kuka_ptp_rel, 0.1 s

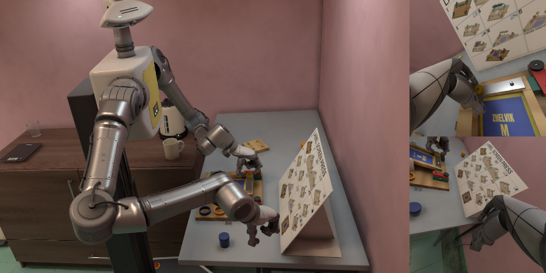R joints -9 70 -7 121 75 -51 -18, 465 -441 151, 0 0 -100, 74 67 0, 17, tips 16 27 122, 17 75 123, 7 47 80, -11 43 71. L joints 23 17 -69 114 -11 -103 86, 458 14 78, 0 0 -100, -97 -24 0, 17, tips 16 -27 122, 18 -74 124, 7 -47 80, -11 -43 71. Torso joints 910. Base. Camera 399 -1259 922, -7 89 -45, 99 3 -11

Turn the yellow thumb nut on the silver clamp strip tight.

L: GRIP(16.8)
L: SET_thumb({thumb_x -0.2, thumb_y -1.0, thumb_z 0.0})
L: SET_index({index_x 0.8, index_y 1.3, index_z -0.2})
